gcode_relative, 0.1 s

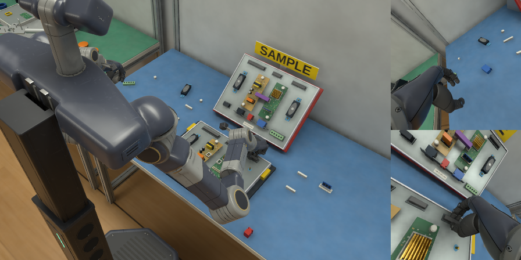R 549 -250 847, 1 -1 -100, 100 -8 1, 8, tips 14 36 124, 23 57 125, 6 59 124, -10 43 56, -21 41 51. L 419 397 951, 0 0 -100, -98 -21 0, 40, tips 15 -19 124, 24 -74 125, 7 -74 125, -10 -40 66, -21 -39 59. Base. Camera -307 -677 1978, 52 44 -73, 65 -76 1

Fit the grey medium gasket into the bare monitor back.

T1 G91 G1 X0.0 Y0.0 Z0.0 A0.0 B0.0 C0.0 S0.0
T1 M100 (thumb) -0.5 -5.5 1.5
T1 M100 (index) 0.9 2.7 1.3
T1 M100 (middle) 0.1 1.6 0.7
T2 G91 G1 X0.0 Y0.0 Z0.0 A0.0 B0.0 C0.0 S39.8
